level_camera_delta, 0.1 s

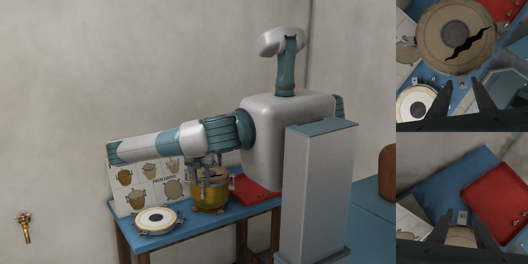R 69 763 1705, 12 91 40, 96 0 -29, 46. L -2 763 1472, 7 97 23, 96 0 -29, 45. Base. Camera 950, -1 33 95, 100 3 0

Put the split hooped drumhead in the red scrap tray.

R500500500500500500460 L500500500501500501460 B500500500
